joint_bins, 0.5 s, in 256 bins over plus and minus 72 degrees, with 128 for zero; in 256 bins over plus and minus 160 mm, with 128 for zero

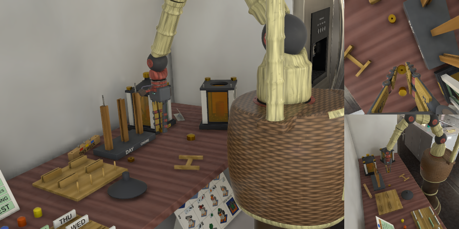R joints 10 34 38 79 0 28 98, 614 -103 96, 1 0 -100, 95 -32 1, 25. Torso joints 425. Base. Camera -476 1175 697, 60 -74 -31, -79 -61 -7

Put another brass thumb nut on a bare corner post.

133 124 126 130 127 132 87 25 128 128 128 128
